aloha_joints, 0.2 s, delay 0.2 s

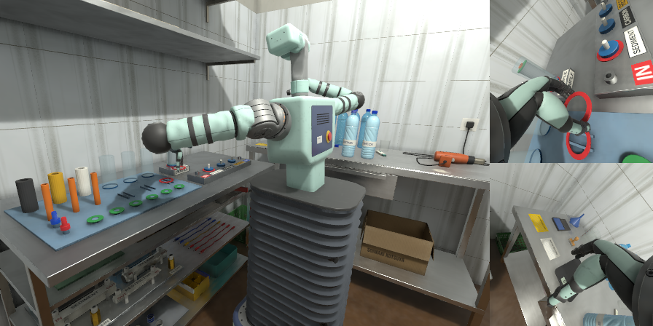R joints 110 139 -80 135 -140 119 -146, 270 -505 314, 0 -1 -100, 50 -87 1, 81, tips 13 -10 103, 18 89 104, 3 90 105. L joints 61 63 -58 101 91 -58 21, 532 179 76, 0 0 -100, -70 71 0, 59, tips 13 -4 104, 20 -76 106, 5 -76 105. Torso joints 252. Base. Camera -337 857 393, 56 -78 -26, -81 -59 3
[1.063, 1.097, -1.007, 1.771, 1.583, -1.010, 0.364, 0.74, 0.013, -0.004, 0.104, 0.020, -0.076, 0.106, 0.005, -0.076, 0.105, 1.922, 2.425, -1.399, 2.360, -2.448, 2.080, -2.543, 1.00, 0.013, -0.010, 0.103, 0.018, 0.089, 0.104, 0.003, 0.090, 0.105, 0.252, 0.000, 0.000, 0.000]

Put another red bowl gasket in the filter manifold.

[1.191, 0.884, -1.077, 1.802, 1.420, -1.137, 0.707, 0.55, 0.013, -0.012, 0.104, 0.020, -0.074, 0.106, 0.005, -0.071, 0.105, 1.923, 2.426, -1.399, 2.360, -2.447, 2.079, -2.544, 1.00, 0.013, -0.010, 0.103, 0.018, 0.089, 0.104, 0.003, 0.090, 0.105, 0.252, 0.000, 0.000, 0.000]
